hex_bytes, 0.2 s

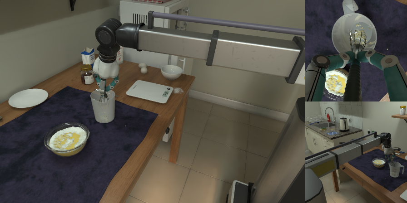R -168 430 714, -19 96 21, 82 27 -50, 7, tips 0 -10 145, 9 5 144, -13 6 146. Camera 598, 3 56 83, 100 -5 0

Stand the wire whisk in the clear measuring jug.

86D7A783D7B072E86CFF5800800800800800800800800800
